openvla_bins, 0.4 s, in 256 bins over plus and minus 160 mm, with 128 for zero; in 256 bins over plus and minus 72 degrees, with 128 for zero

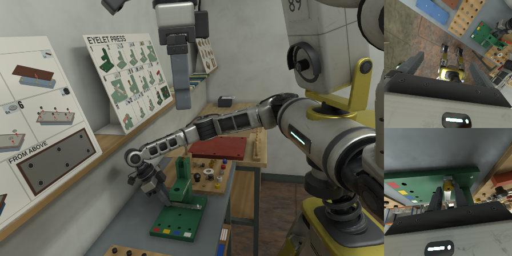R -86 267 906, 56 78 26, 7 -36 93, 28. L -14 -58 388, 8 93 35, -4 -35 94, 110. Base. Camera 1429, -8 -93 -35

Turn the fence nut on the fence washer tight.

123 128 130 128 128 128 1 128 128 128 128 128 128 255 128 128 128
